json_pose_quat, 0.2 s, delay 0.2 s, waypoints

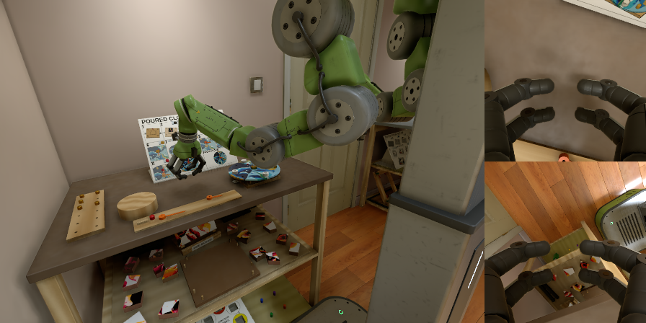R 369 -415 925, 0 0 -100, -86 51 0, 30, tips 18 -23 131, 18 23 131, -18 23 131, -18 -23 131. L 521 347 901, 30 7 -95, 24 -97 0, 23, tips 19 20 130, 18 -20 131, -18 -19 130, -18 19 131. Base. Camera -230 537 1211, 81 -47 -34, -51 -86 -5
{"right": {"position": [0.369, -0.415, 0.925], "rotation": [0.002, -0.496, 0.868, 0.000], "gripper": 0.030, "thumb": [0.018, -0.023, 0.131], "index": [0.018, 0.023, 0.131], "middle": [-0.018, 0.023, 0.131], "ring": [-0.018, -0.023, 0.131]}, "left": {"position": [0.521, 0.347, 0.901], "rotation": [0.016, -0.981, -0.120, -0.154], "gripper": 0.023, "thumb": [0.019, 0.020, 0.130], "index": [0.018, -0.020, 0.131], "middle": [-0.018, -0.019, 0.130], "ring": [-0.018, 0.019, 0.131]}, "base": [0.000, 0.000, 0.000]}

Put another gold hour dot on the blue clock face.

{"right": {"index": [0.018, 0.023, 0.130], "middle": [-0.018, 0.023, 0.130], "ring": [-0.018, -0.022, 0.131]}, "left": {"position": [0.547, 0.443, 0.896], "rotation": [0.040, -0.961, -0.177, -0.208], "ring": [-0.018, 0.019, 0.130]}, "base": [0.000, -0.001, 0.000]}
